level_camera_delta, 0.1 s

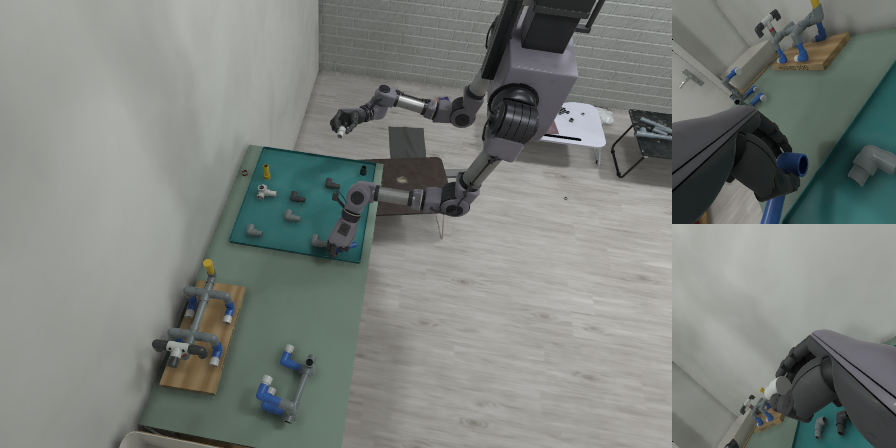R 56 1137 1219, -24 -3 -97, -96 -14 24, 20, tips 15 28 124, 22 63 125, 5 63 125, -12 43 55, -28 40 50. L 41 1330 828, 0 100 0, 51 0 86, 27, tips 15 -22 124, 22 -64 125, 5 -65 125, -12 -42 56, -28 -40 51. Base. Camera 1428, 2 82 57, 100 -3 0

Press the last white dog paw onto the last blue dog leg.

R500500503500500500485t502519494i499491497m500491497r500500500l500499500 L500500503500500500485t502479495i499510497m500511496r500500500l500500500 B495517526
